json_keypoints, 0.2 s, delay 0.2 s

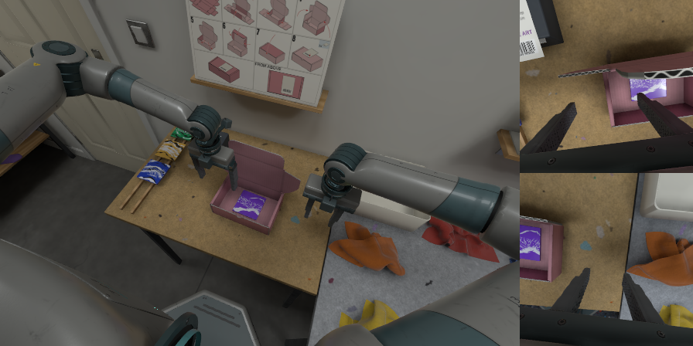R 506 -287 143, 0 0 -100, -6 -100 0, 60. L 537 63 113, 0 -1 -100, -6 -100 1, 113. Base. Camera 163 -218 791, 54 19 -82, 34 -94 1
{"right": {"points": [506.5, -286.3, 262.7, 508.4, -246.4, 142.6, 503.9, -326.6, 142.8]}, "left": {"points": [537.5, 63.8, 233.4, 533.7, -3.7, 113.9, 541.1, 129.5, 112.9]}, "base": [0.0, 0.0, 0.000]}

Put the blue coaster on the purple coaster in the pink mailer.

{"right": {"points": [506.3, -287.0, 262.7, 508.3, -247.2, 142.6, 503.8, -327.4, 142.8]}, "left": {"points": [539.0, 195.3, 234.9, 535.2, 127.5, 114.7, 542.8, 263.7, 115.0]}, "base": [-0.1, 0.0, 0.000]}
